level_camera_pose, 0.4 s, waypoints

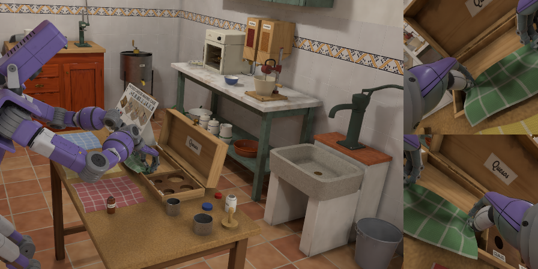R -182 842 1729, 0 100 0, 87 0 50, 0, tips 18 49 120, 21 62 126, 4 57 124, -12 55 121. L -276 842 1882, 0 100 0, -87 0 -50, 0, tips 16 -57 121, 22 -70 125, 4 -65 125, -13 -63 122. Base. Camera 877, 3 35 93, 100 -8 0
R454710682500600500587500550000t500500500i500500500m500500500r500500500 L431710721500600500413500450000t500500500i500500500m500500500r500500500 B500500500

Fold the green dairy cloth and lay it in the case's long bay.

R455711683t500504496i499491496m500503500r499508502 Lt501497496i499510497m500500499r500493500
